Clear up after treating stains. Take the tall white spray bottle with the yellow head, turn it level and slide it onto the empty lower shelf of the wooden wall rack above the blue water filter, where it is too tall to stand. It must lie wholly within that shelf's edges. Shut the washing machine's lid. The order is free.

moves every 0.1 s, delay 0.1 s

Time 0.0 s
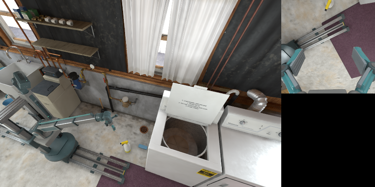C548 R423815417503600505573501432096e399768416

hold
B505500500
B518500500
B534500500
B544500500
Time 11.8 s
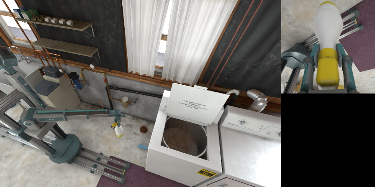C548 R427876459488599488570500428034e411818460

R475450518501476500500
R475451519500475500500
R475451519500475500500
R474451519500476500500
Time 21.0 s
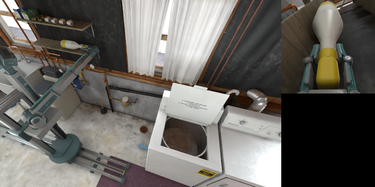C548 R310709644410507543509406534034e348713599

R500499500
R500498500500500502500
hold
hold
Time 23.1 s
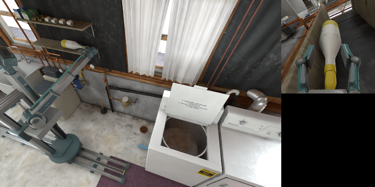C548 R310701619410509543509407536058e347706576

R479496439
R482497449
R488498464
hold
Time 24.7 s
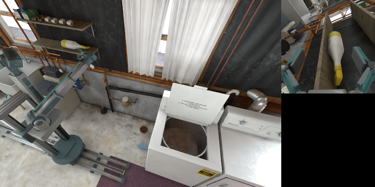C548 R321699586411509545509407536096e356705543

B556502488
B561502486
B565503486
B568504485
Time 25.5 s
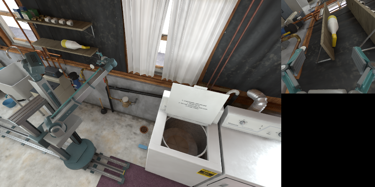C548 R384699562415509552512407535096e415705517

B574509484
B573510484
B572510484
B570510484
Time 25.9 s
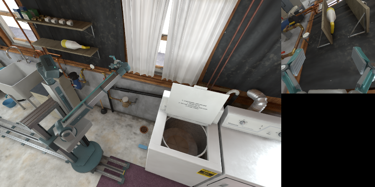C548 R421699547418509556514407535096e450705501

B567510485
B563511486
B559511487
B554511488
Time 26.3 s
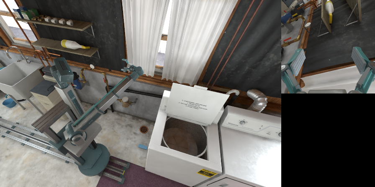C548 R455699533420509560516407534096e482705485

B549510489
B544509490
B538509491
R499500500 B532508493
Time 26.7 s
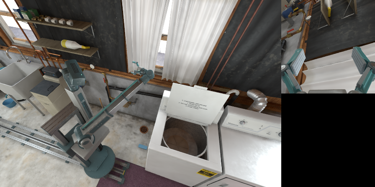C548 R480699522422509563517407533096e506705474

B526506494
B519504496
B512503497
hold
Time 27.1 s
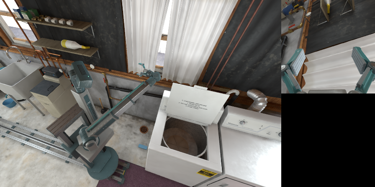C548 R494699516424508564517407533096e519705467

hold
hold
hold
hold
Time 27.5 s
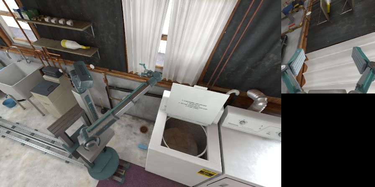C548 R495699516424509564517407533096e520705467

hold
hold
R506504495498502498500
R512508489495504496500
R517510485490506492500
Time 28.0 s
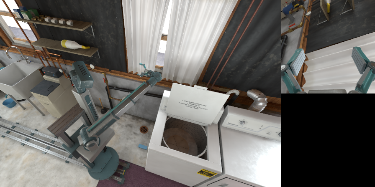C548 R495700516424509564517407533096e520705466

R517511485487509490500
R515510487485510488500
R514510488484511487500
R514510488483511486500
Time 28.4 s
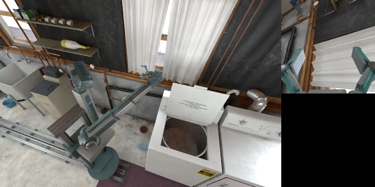C548 R501703511432525569512411544096e521700460

R514510489483512486500
R514509489483512487500
R514509488483511487500
R514509488483511487500
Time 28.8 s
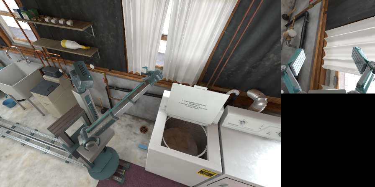C548 R506707507447548570505420560096e517692456

R514509488483511486500
R514509488483511486500
R514509487484511486500
R515509487484512487500
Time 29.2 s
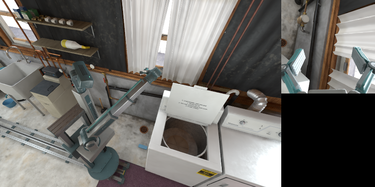C548 R510710503464568564503433574096e513684455

R514509487483512487500
R514508488483512486500
R514509488483511486500
R514508487483511486500
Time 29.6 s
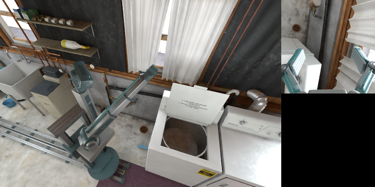C548 R515713498484584552504448585096e507679457

R514508487483511487500
R514508487483512487500
R514508487483512487500
R514508487483511486500
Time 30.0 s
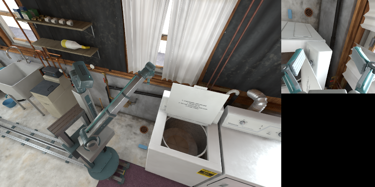C548 R520715494503593536509464593096e502677462

R514507487483511486500
R514508487483511486500
R514508487484511487500
R515508486484511487500
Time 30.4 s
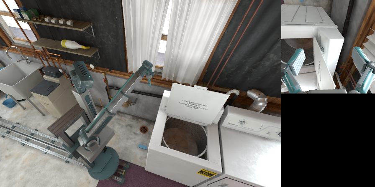C548 R524718490521597515517481597096e497678468

R515508485485511487500
R516508484487509489500
R516509485490507492500
R512507489
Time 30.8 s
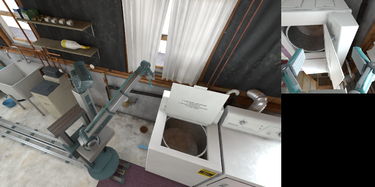C548 R530721485536593495528495596096e494682474

R507504494497502498500
hold
hold
hold
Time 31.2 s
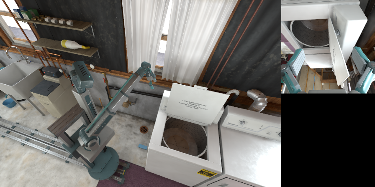C548 R533723482539591489531499595096e495684474

R511500502499500500460
R522499505499500500460
R539499508497500501460
R550499510496500502500
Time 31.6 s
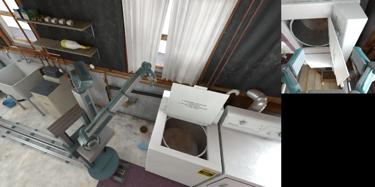C548 R535722482539591488531499595095e498684475

R558499511493500502460
R562499511492500502461
R563499510492500502500
R563499507493500502500
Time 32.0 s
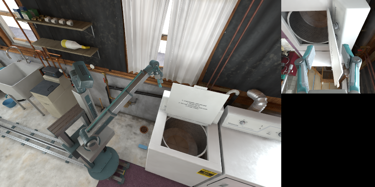C548 R553722486537591482531506595051e516683482

R561499502495500501500
R558500497
R552500493498500500500
R545500490
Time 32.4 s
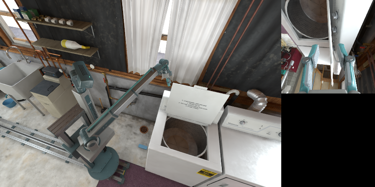C548 R574722487535591476531513594040e536682487

R536500490
R528500491
R518500494
hold
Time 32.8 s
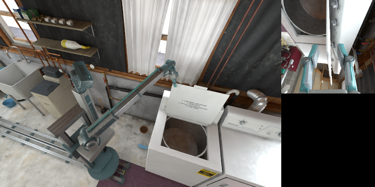C548 R587722484534590475531514594040e549682485

hold
R500500500500500500460
hold
hold
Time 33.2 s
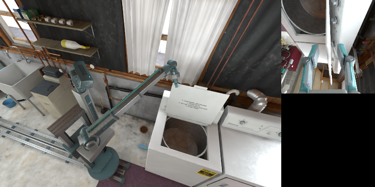C548 R590722483535590475531514594040e551682485

hold
hold
hold
hold
